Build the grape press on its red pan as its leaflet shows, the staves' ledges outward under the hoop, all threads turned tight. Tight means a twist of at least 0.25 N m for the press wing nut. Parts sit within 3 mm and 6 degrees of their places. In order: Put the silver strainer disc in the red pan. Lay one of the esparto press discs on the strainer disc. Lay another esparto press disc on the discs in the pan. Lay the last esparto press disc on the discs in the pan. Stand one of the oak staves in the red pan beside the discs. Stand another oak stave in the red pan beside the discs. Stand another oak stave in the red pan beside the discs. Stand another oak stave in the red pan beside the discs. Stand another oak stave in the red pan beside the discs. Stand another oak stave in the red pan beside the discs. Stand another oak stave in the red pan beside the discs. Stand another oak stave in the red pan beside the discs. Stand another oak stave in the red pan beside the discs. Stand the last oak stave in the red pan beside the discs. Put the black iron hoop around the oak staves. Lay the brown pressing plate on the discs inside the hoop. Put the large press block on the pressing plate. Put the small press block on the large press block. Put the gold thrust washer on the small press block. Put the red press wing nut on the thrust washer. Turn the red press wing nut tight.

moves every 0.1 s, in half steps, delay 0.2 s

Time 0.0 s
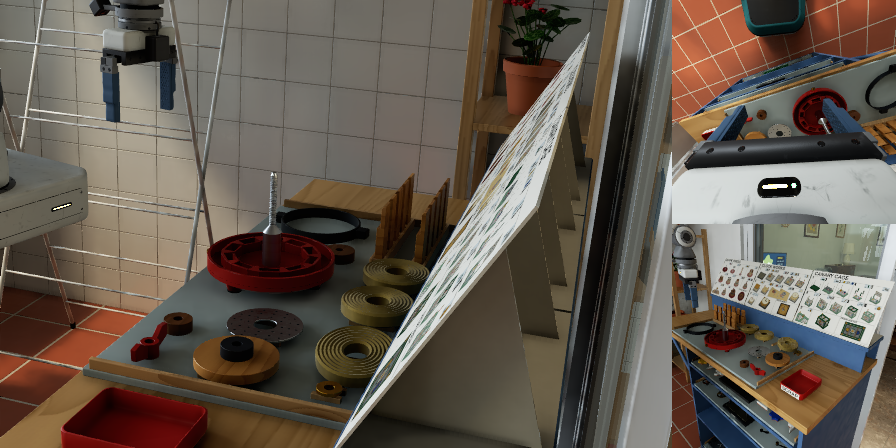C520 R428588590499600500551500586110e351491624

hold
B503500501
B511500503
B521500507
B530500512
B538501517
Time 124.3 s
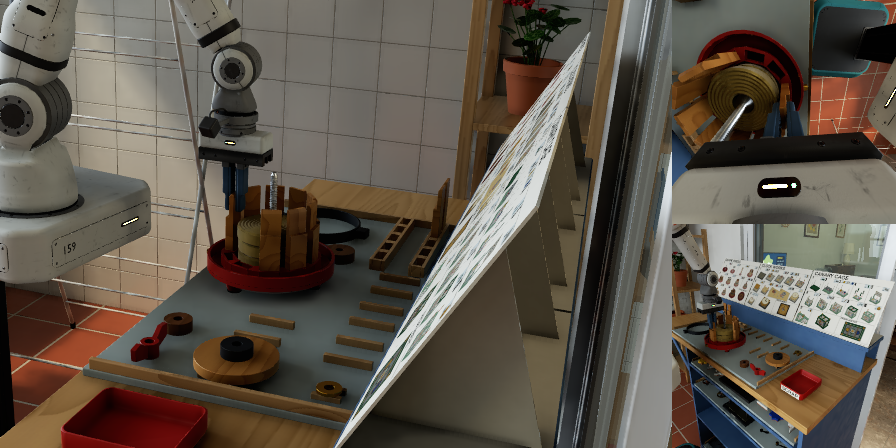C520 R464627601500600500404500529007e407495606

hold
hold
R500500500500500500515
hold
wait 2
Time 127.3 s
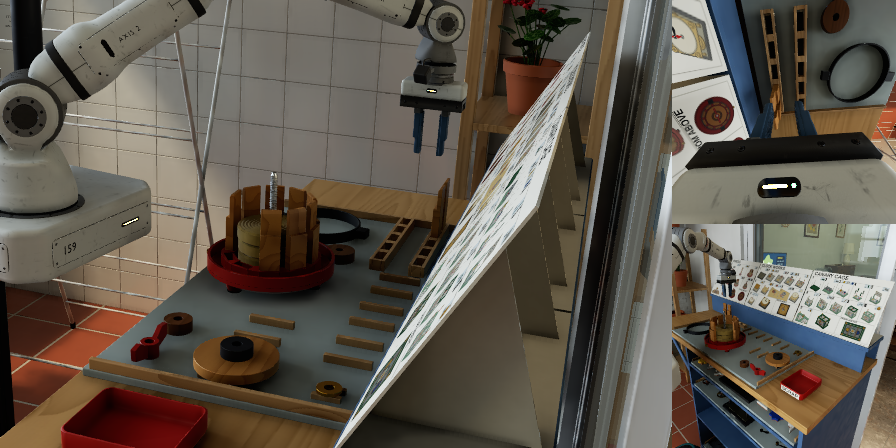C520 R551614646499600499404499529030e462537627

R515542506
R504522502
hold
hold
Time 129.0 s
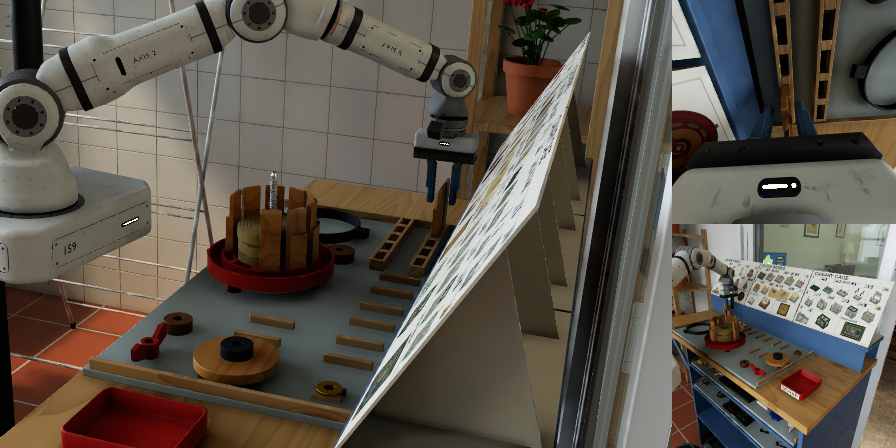C520 R555635648500600500404500529030e468549629

hold
hold
hold
R500500500
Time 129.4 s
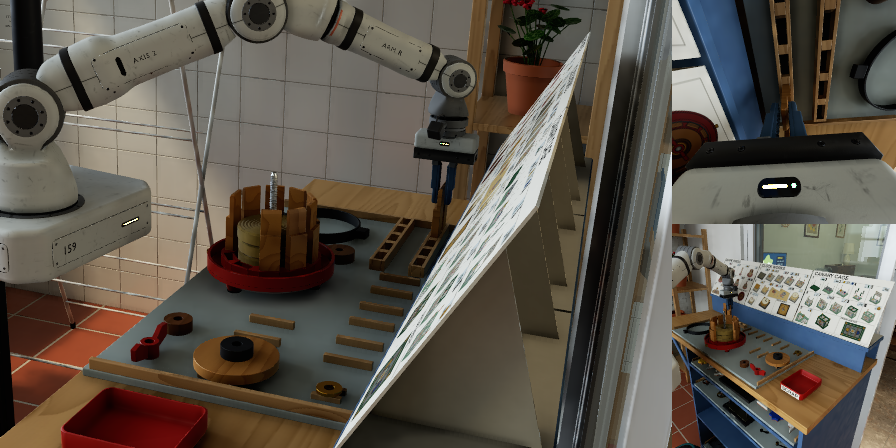C520 R555635648500600500404500529008e468549629

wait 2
R500490500
R499476498
R499450498
R494430495
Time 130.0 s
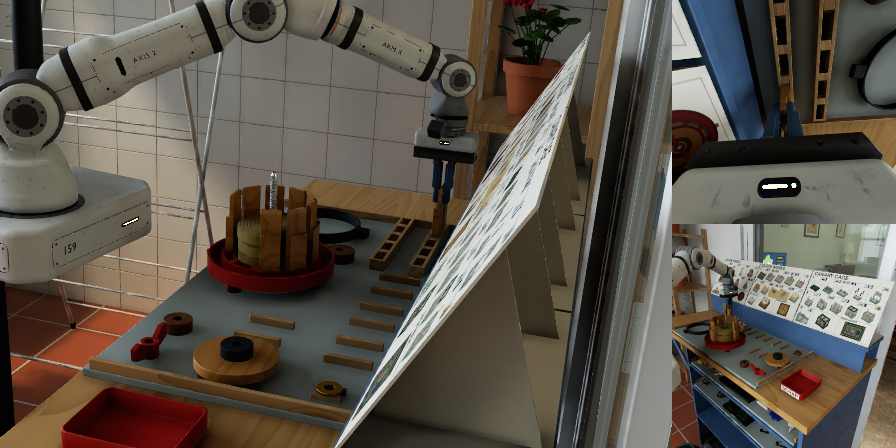C520 R555633648500600500404500529007e468548628

R478412487500496500500
R457402472500492500500
R434406459500486500500
R419420449500484500500
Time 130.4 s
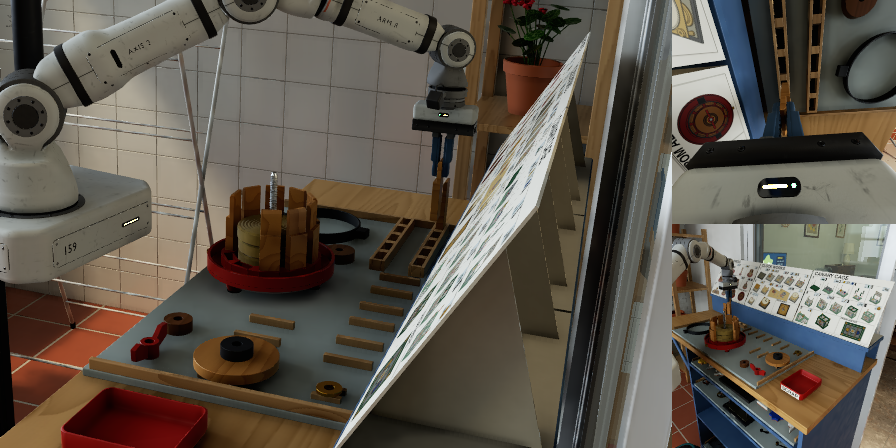C520 R551616645500600500404500527007e462537626

R408436441500482500500
R403446438500480503500
R397454437500480503500
R396462435498480501500
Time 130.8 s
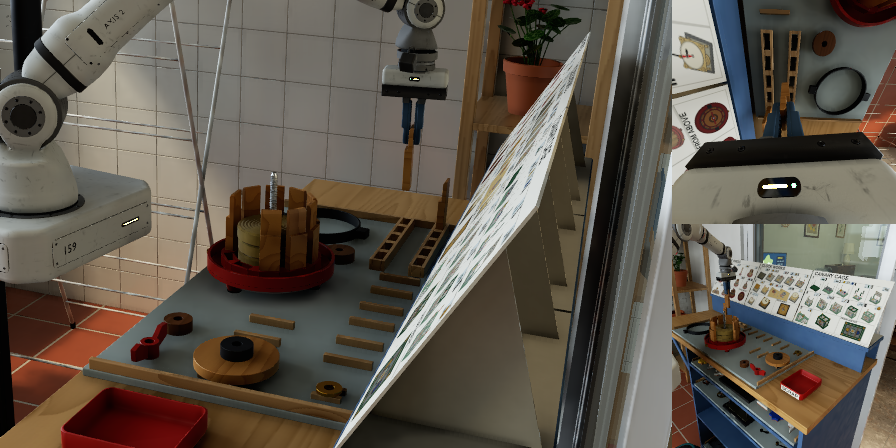C520 R535603635501600500401501516007e449520621

R395464434498480501500
R397464433498480501500
R397464433500480503500
R397466433500478503500
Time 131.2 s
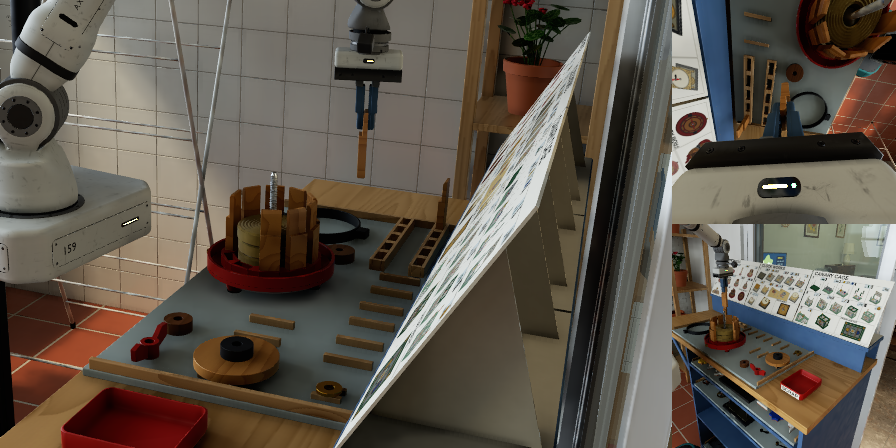C520 R511594620501600500400501500007e424502612

R395466434498478501500
R395466434498480501500
R394472432498480501500
R397482433498478501500
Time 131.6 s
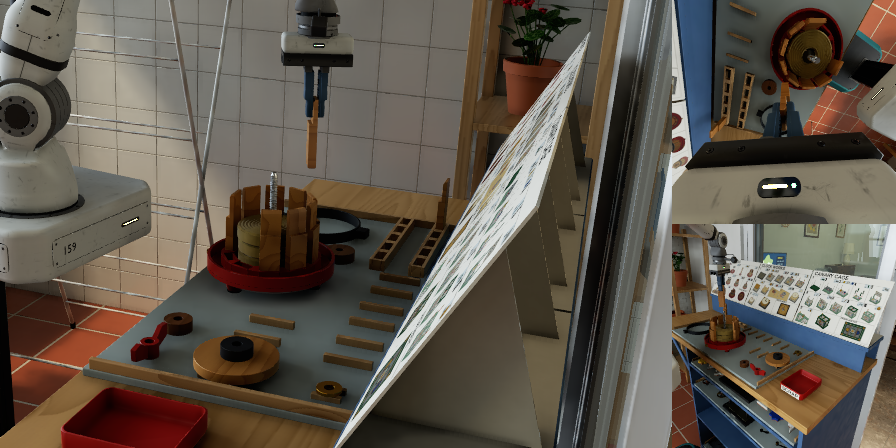C520 R489587606501600500401501485007e402494608

R405502437498480501500
R416522445498484501500
R439550459500488503500
R462572473498492501500
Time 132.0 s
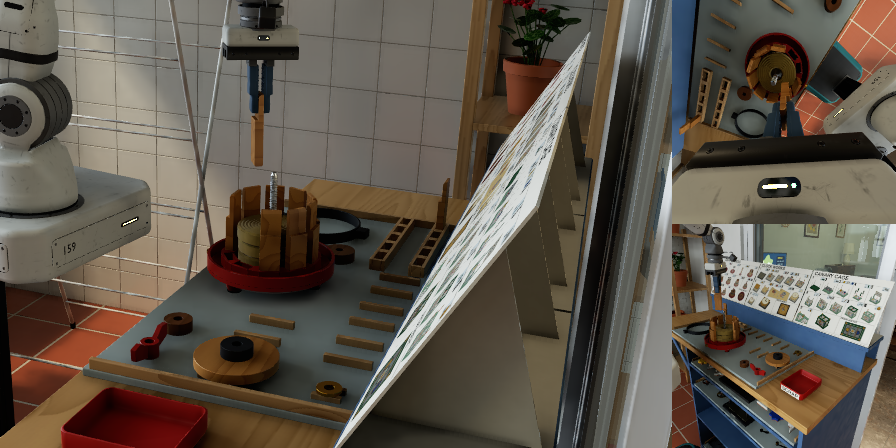C520 R471586595501600500404501472007e388491607

R485596486500496500500
R496610498500498500500
R500604500
R500586500
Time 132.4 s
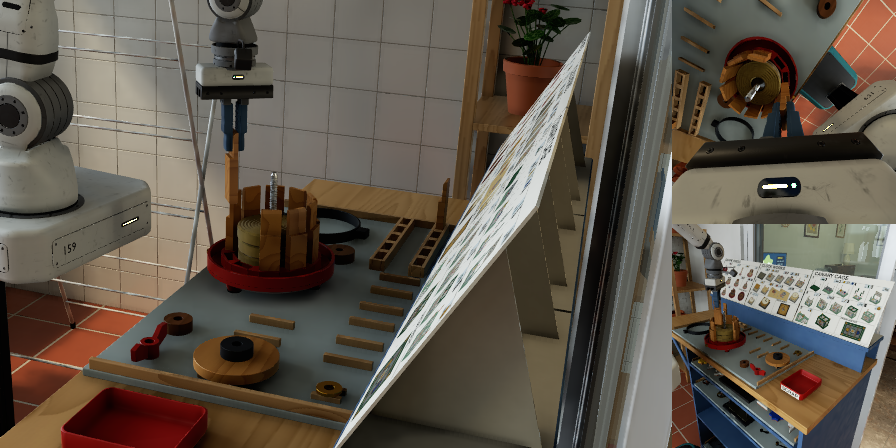C520 R464603590500600500405500467007e387491607

R500560500
R500540500
R500526500
R500516500
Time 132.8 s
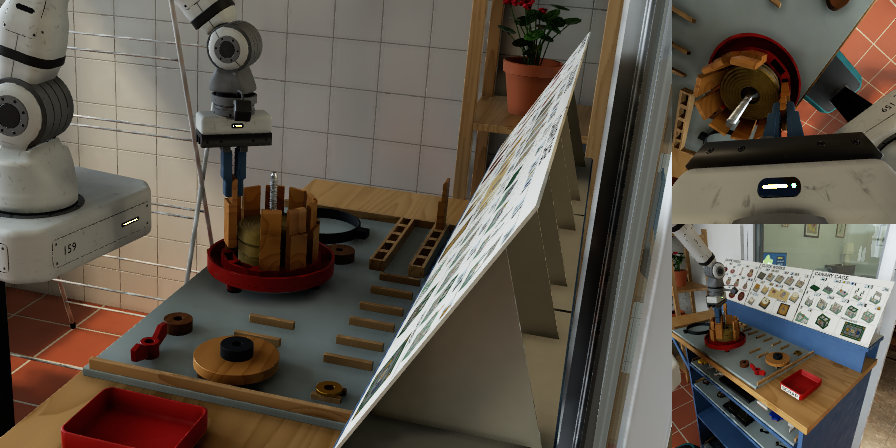C520 R464620590500600500406500467007e401494604

R500508500
hold
hold
hold
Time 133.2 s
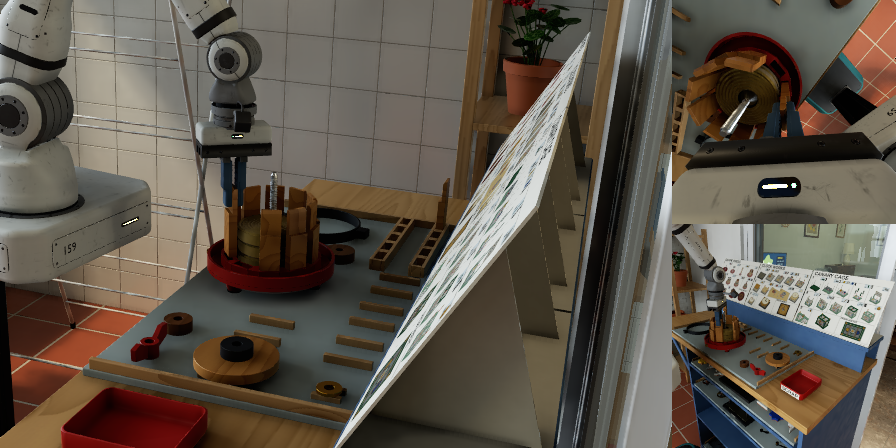C520 R464622590500600500406500467007e403494603

hold
R499500498
R499504496
R499506496
R500508497
R500510500
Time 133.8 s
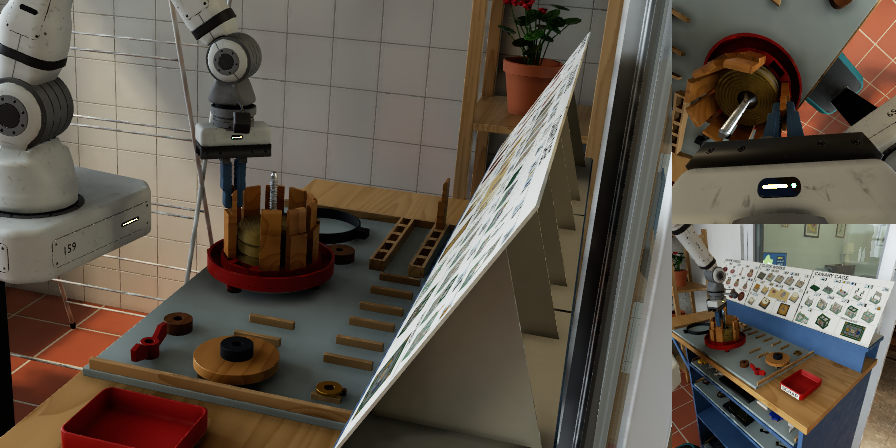C520 R464623590500600500405500467007e404494603

R500512500
R500496500
hold
hold
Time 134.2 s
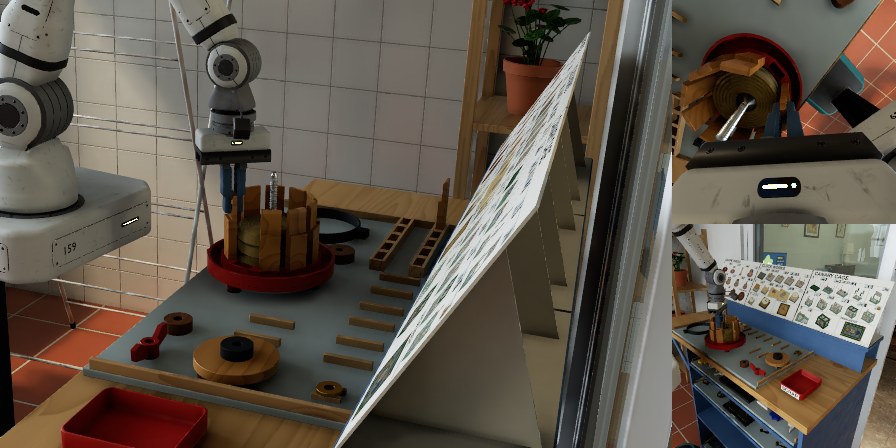C520 R464624590500600500405500467007e405495603

hold
hold
hold
R500496500
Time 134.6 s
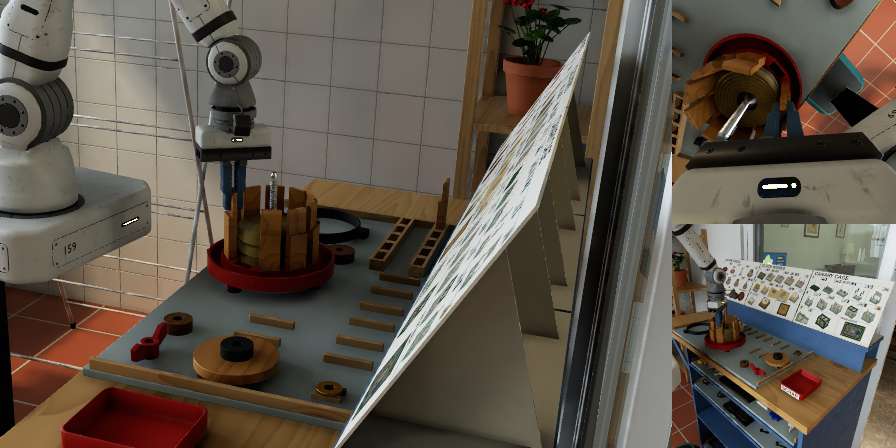C520 R464623590500600500406500467007e404494603

R500494500
R500494497
R500500497
R500506497
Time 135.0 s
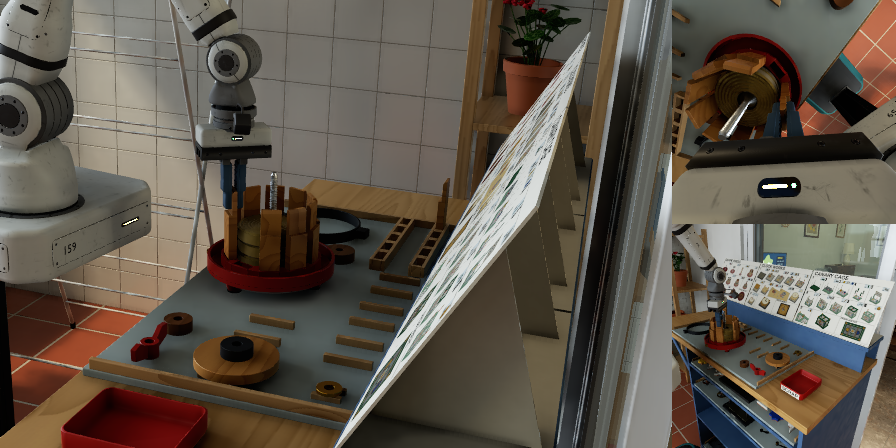C520 R464623590500600500406500467007e404494603

R502510499
R500500500
hold
hold
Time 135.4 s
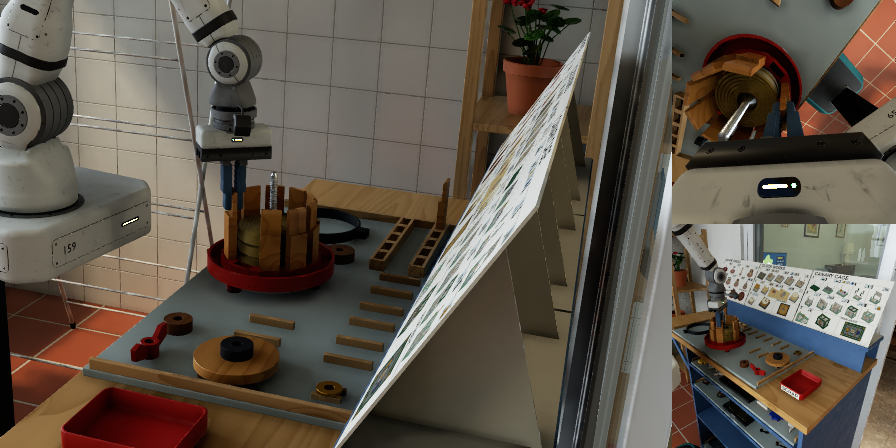C520 R464623589500600501405500467007e404494603

hold
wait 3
R500496500
R500494500
R500498503
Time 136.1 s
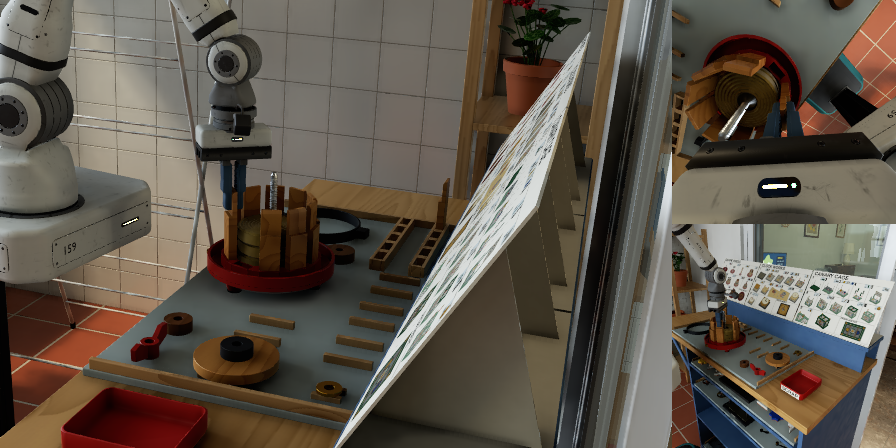C520 R464623589500600500406500467007e404494603

R500504503
R498508501
R500510500
R500510500
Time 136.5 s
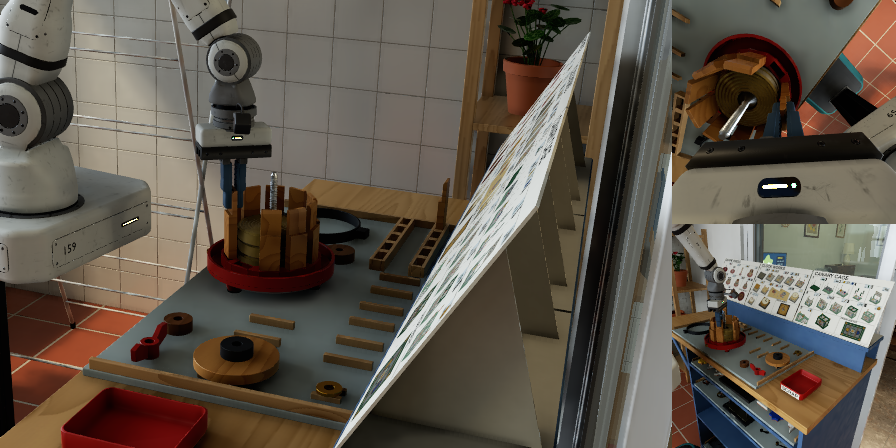C520 R464623590500600500406500467007e404494603

R500510500
R500510500
R500510500
R500510500
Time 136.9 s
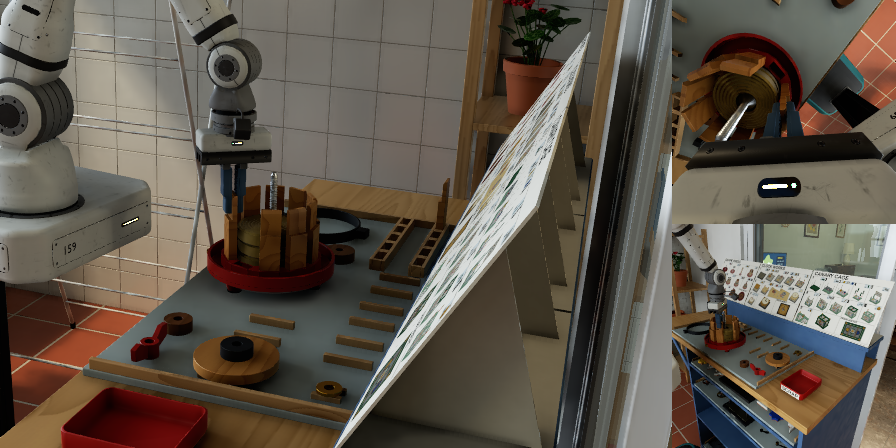C520 R464625590500600500406500467007e406495603

R500510500
R500510500
R500508500
R500500500
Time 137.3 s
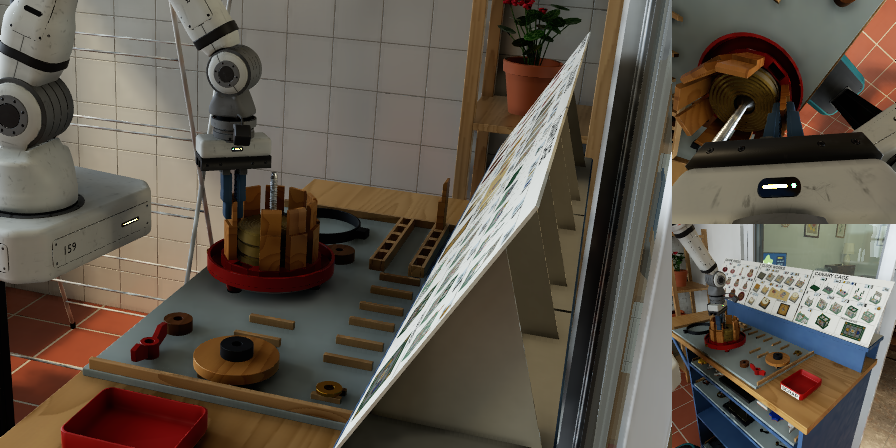C520 R464627590500600500406500467007e408495602

hold
hold
hold
hold
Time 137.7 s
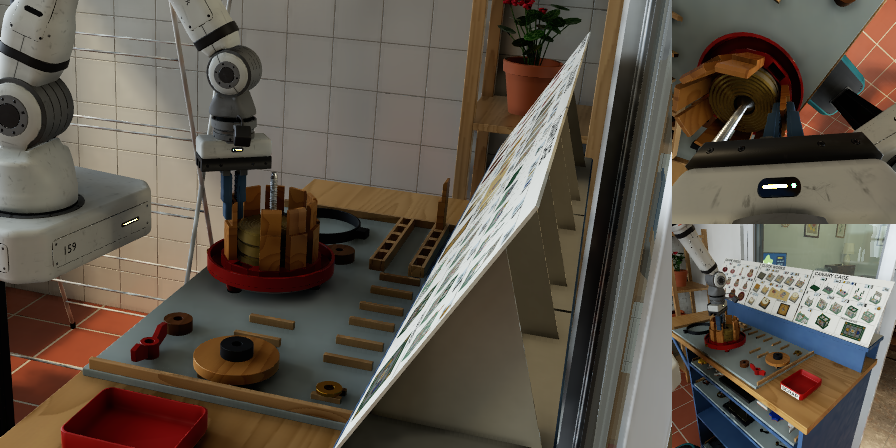C520 R464627590500600500406500467007e408495602

hold
R500500500500500500515
hold
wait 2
R500494500
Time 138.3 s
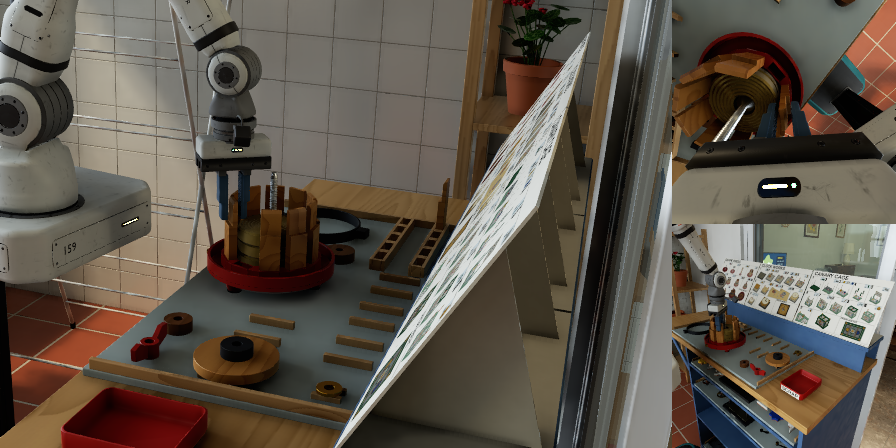C520 R464627590500600500405500467022e408495602

R500484500
R500464500
R500438500
R508418507500502500500
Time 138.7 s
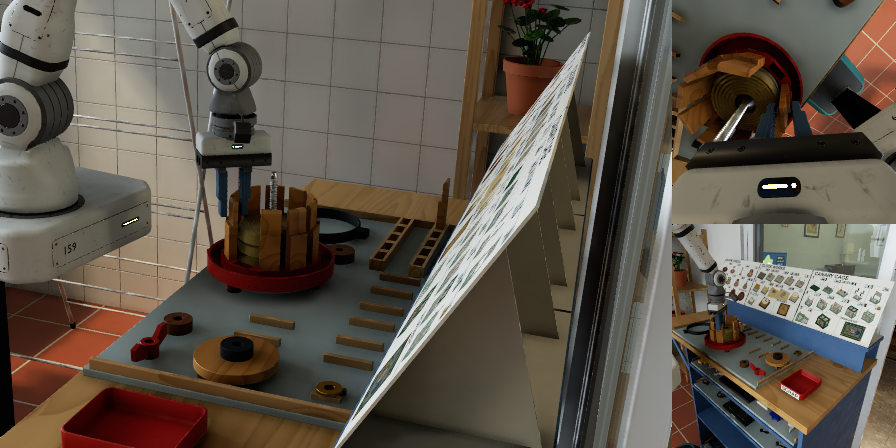C520 R464624590500600500406500467022e405494603

R522406519500504500500
R545410534500508500508
R570428553500514500500
R592450569501518502500
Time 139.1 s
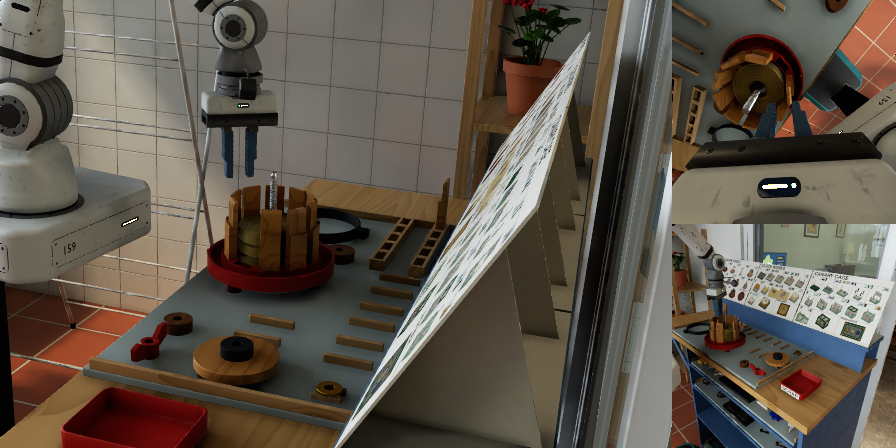C520 R469606593501600500405501470022e394492606

R603474577501520502500
R607492579501520502500
R606506581502520499500
R606514581502520499500
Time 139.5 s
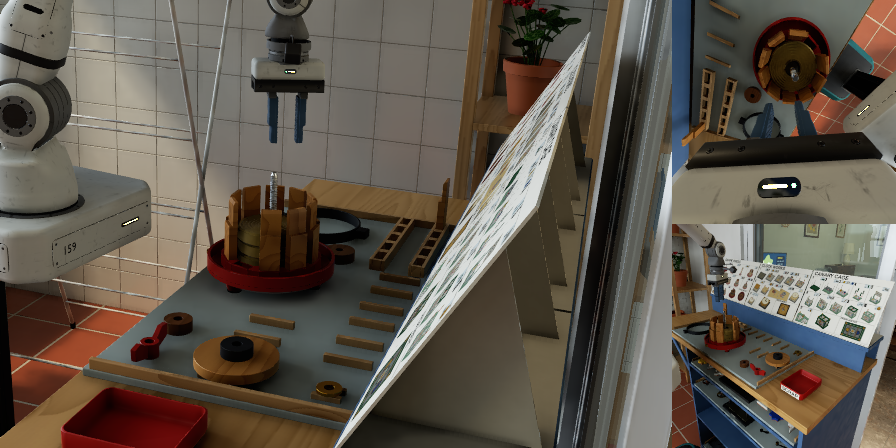C520 R489599608500600500401500483030e408495608

R607520579502520499500
R607522579502520499500
R607522579502520499500
R606522581502522499500
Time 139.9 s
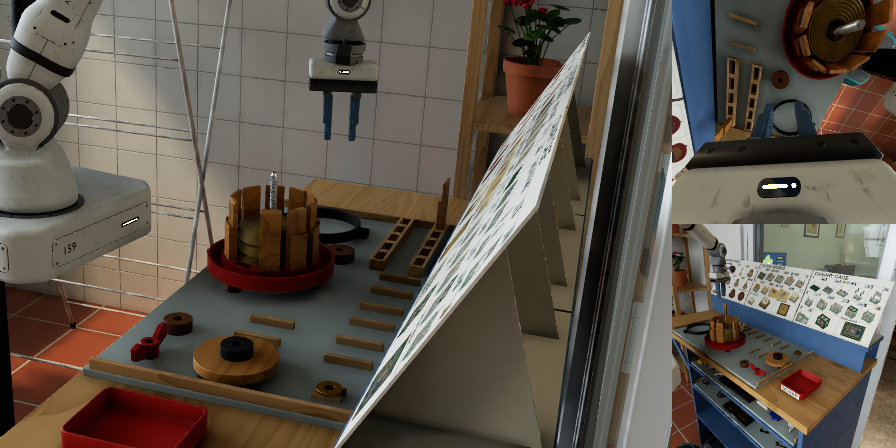C520 R511602624500600500400500498030e428504614

R607522579502522499500
R607522579502520499500
R607522579500520497500
R603528577500520497500
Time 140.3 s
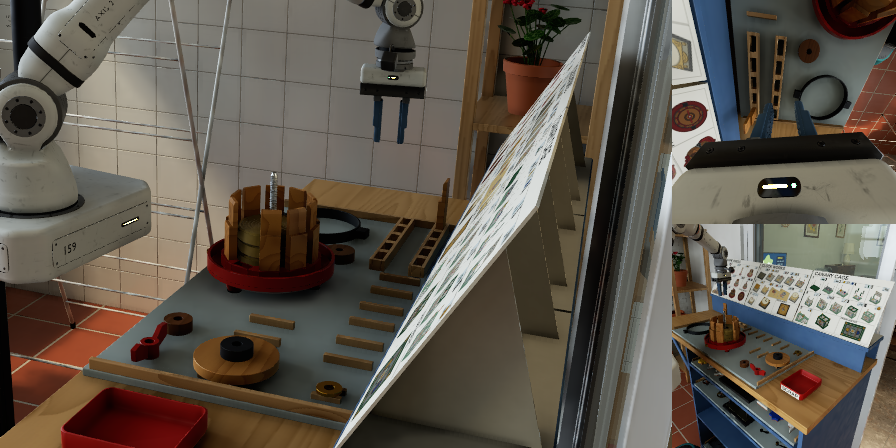C520 R533606641499600500401499513030e447518623

R597536572502518499500
R585546563502516499500
R565558546502512499500
R542562529502508499500
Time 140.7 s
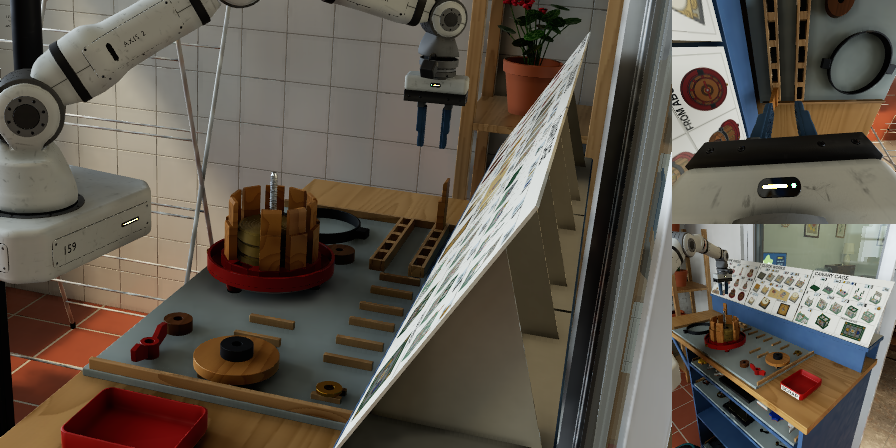C520 R553612656500600500403500526030e464543632

R521552514
R506534505
R501514502
hold
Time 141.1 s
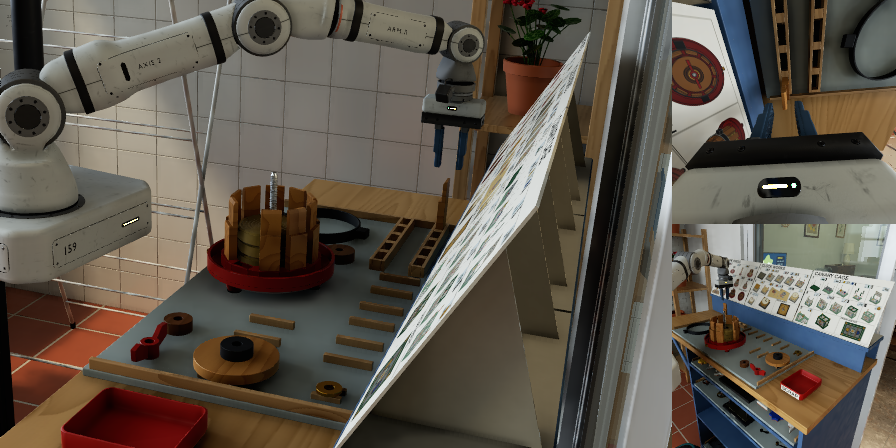C520 R559622660500600500404500529030e470556634

hold
hold
R499500498
hold
hold
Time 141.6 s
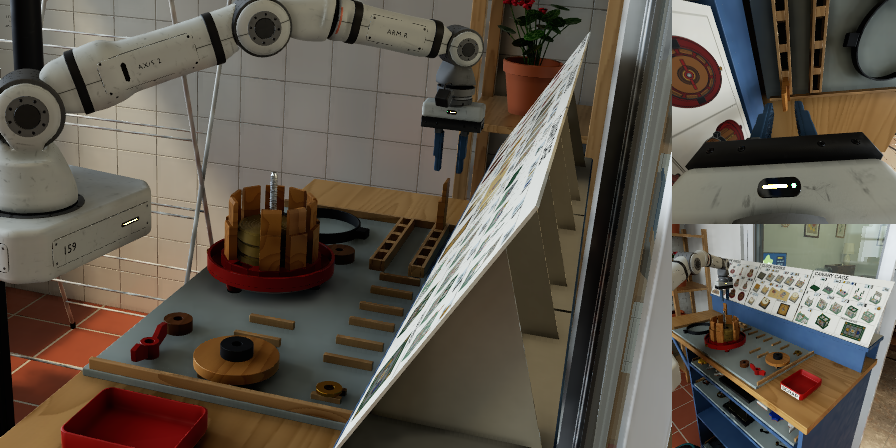C520 R559623660500600501404500529030e470556634

hold
R498510501
R500524503500502500500
R501542502
R500552500
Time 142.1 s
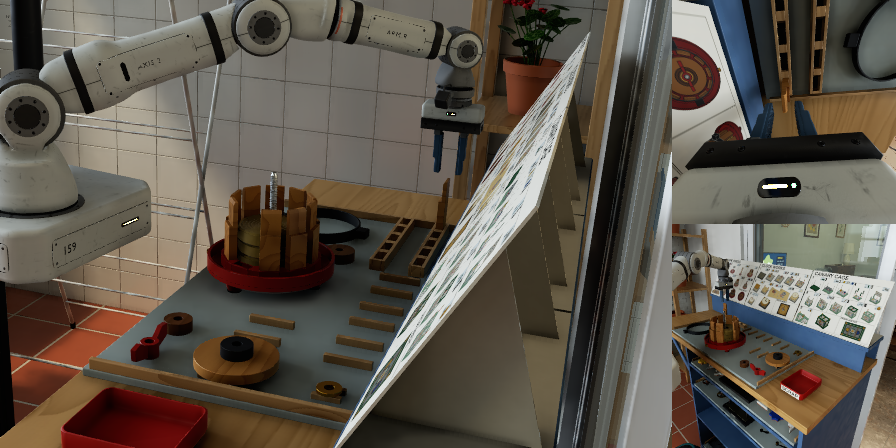C520 R559624660500600501404500529030e470556634

R500546500
R500530500
R498516501
hold
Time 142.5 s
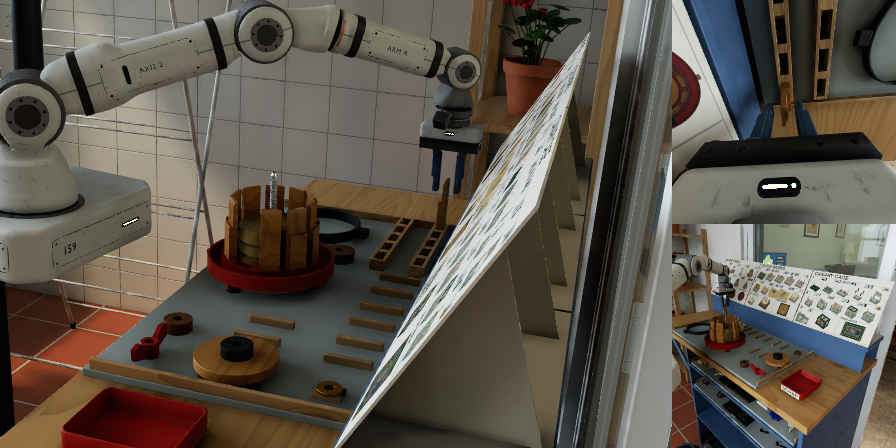C520 R559634660500600501405500530030e471559635

hold
R500498500500500500470
hold
R500500500
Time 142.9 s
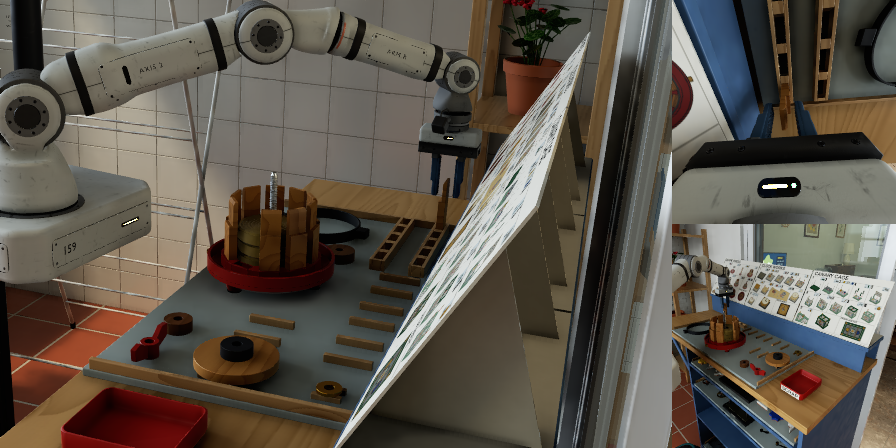C520 R559635660500600501405500530030e471559635

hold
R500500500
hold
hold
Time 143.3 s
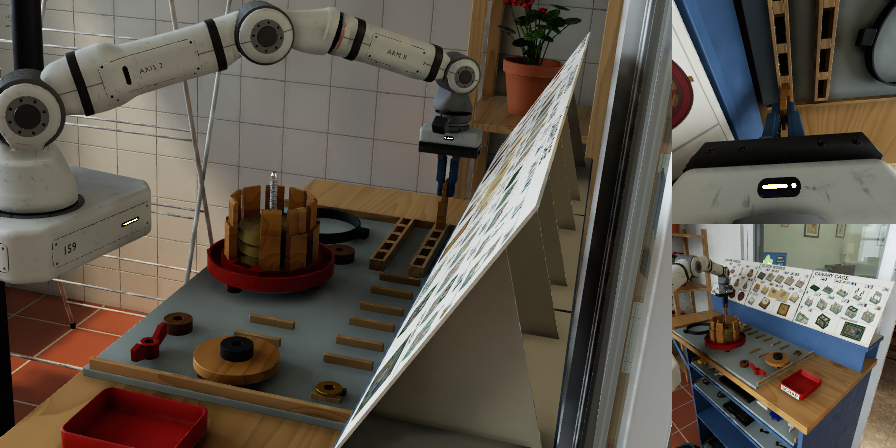C520 R559635660500600501405500530008e471559635

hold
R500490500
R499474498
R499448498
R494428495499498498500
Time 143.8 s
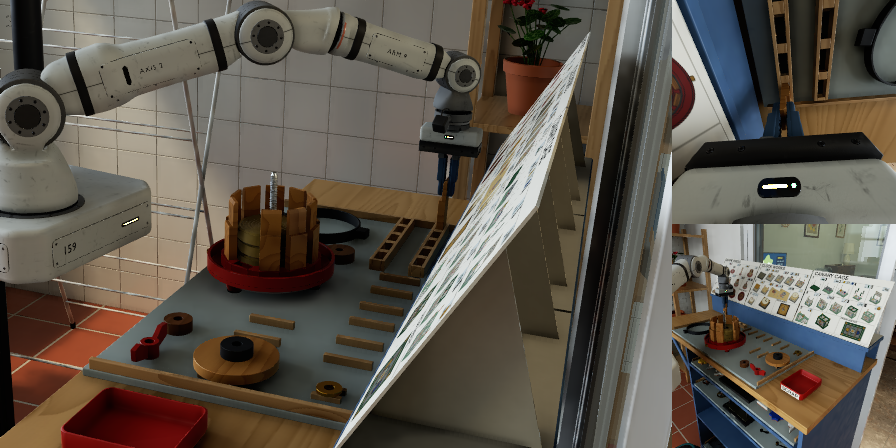C520 R559633660500600501405500530008e470558635

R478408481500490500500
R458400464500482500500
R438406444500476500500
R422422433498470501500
